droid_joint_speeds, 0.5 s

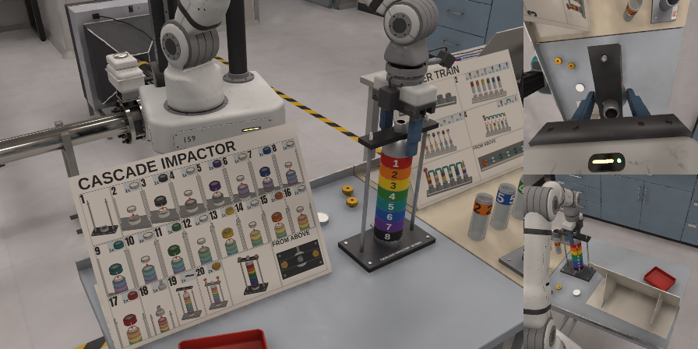R joints -31 33 93 0 54 -72, 553 292 240, 1 1 -100, 98 22 1, 58. Torso joints 543. Base. Camera 1304 -193 683, -83 24 -51, 30 95 -3

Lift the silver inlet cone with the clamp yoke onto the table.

[0.00, -0.05, -0.01, 0.00, 0.06, 0.00, 0.57, 0.000, 0.000, 0.000, 0.000]
